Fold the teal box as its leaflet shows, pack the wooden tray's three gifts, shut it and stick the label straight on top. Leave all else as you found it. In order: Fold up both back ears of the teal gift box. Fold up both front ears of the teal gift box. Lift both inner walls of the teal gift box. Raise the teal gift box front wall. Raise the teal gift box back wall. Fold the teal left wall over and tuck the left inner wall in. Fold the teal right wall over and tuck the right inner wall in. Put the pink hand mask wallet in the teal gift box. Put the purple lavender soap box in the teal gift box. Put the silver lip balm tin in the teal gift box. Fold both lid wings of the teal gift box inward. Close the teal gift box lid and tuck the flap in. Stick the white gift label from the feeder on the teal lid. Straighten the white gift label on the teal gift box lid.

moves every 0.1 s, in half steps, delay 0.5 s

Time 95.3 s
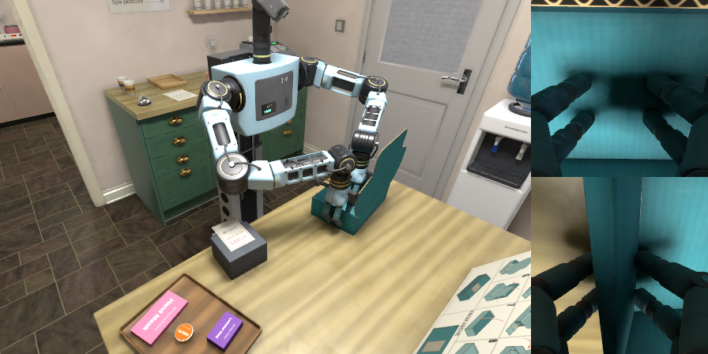C533 R559655425509600500566494575022t518480630i519518629m481517629r481480630e480604412 L580659457500600500566500575044t519530631i519470631m481469631r481530631e606585527

R500498494467502468500t500510497i500482493m500487495r500518492
R500502492466502466500i500480492m500486494 Lt500503500
R501504490466502466500t499511496i500479492m500486494r500520491e472512503 Li500499500
R503506490465502468500i500478491m500485493r500520490 Lm500500501r500501500
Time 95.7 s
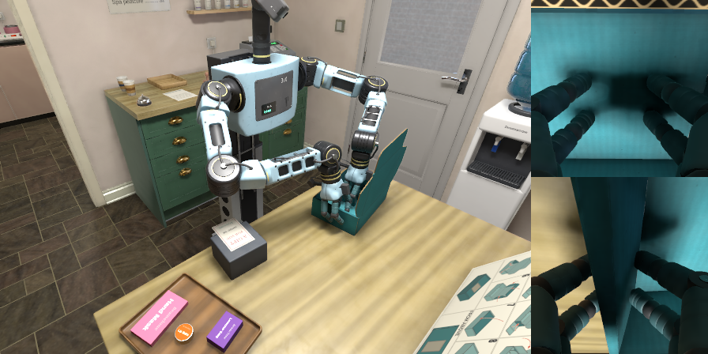C533 R560653424526595481565497576019t519483629i519518630m481516629r481483630e474604410 L580659457500600500565500576045t519530631i519469631m481469631r481530631e606585527

R503508490470502473500t499512495i500476490m500485493r500521489 Li500500501m500501500r500501500
R505512491i500477491m500484493r500522489 Lt500502501i500501501
R505514489t500513495i500476491m500484492r500523488 Lt500498500i500504499m500504499r500496499
Ri500475490m500483492r500525487 Lt500494499i500509498m500509498r500491498
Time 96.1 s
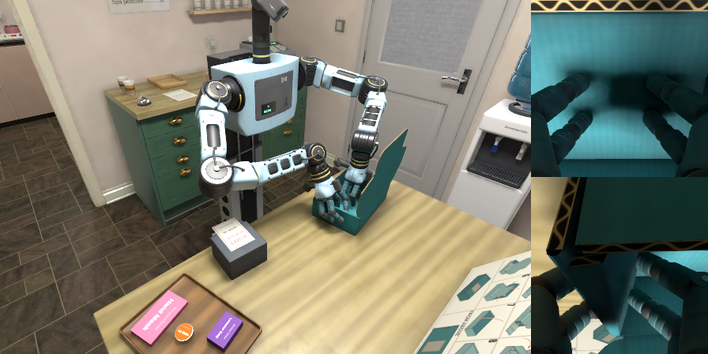C533 R559653424543583464566498575018t519484629i519519629m481514629r481484630e468606411 L580659457500600500566500575046t519530631i519468631m481467631r481530631e606585527

Rt500514495i500474490m500482491r500526486 Lt500492499i500512498m500512498r500488498
Rt500515494i500473489m500479489
Rt500516493i500472488m500478487r500527485 Li500506500m500507500r500498500
Rt500517493i500471487m500477487r500528484 Lt500497500i500501500m500502500r500503500
